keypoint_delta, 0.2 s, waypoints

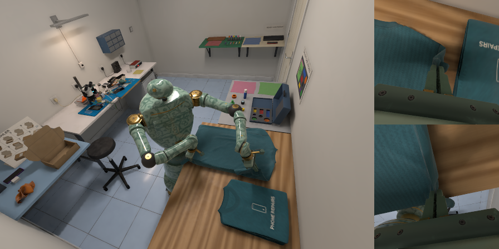R -115 1029 761, -14 99 6, -37 1 -93, 3. L 299 987 612, 44 88 -16, -36 1 -93, 4. Base. Camera 1884, -9 67 74, 99 14 0

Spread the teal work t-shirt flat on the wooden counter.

R505494513502499504499499496 L504491512503499504499500496 B500500500
